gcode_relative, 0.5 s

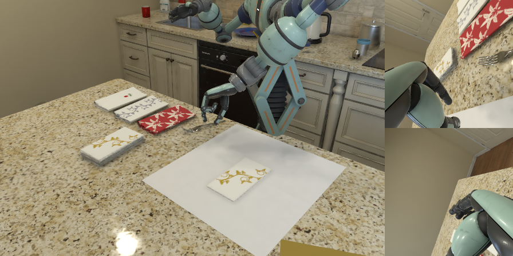R 447 -57 363, 2 100 7, 96 0 -28, 96, tips 15 -12 123, 21 106 124, 4 106 125, -13 107 122. L 378 507 106, 26 42 -87, -93 36 -10, 12, tips 15 -28 124, 15 -66 125, 6 -43 74, -10 -40 66. Camera 486 1499 638, -4 -87 -49, -100 5 -1

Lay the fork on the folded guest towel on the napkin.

T2 G91 G1 X14.6 Y-41.5 Z-9.2 A9.1 B0.3 C-17.4 S13.7
